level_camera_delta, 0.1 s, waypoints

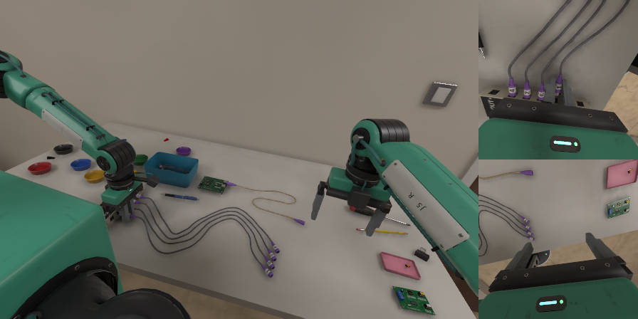R 270 359 381, 0 100 0, 95 0 -31, 110. L -284 528 514, 1 100 0, -23 0 -97, 12. Base. Camera 1346, 5 50 86, 100 -10 0

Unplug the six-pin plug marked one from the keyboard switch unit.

R499499500500500500500 L507502496500499500488 B500500500
